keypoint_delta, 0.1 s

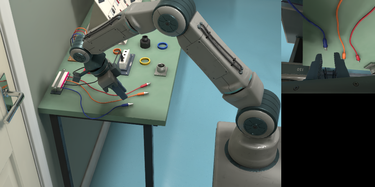R -92 1010 1217, 50 86 6, -14 1 99, 24. Base. Camera 1066, -2 64 77, 100 3 0

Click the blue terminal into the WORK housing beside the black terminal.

R491513494515492503516491504 B500500500
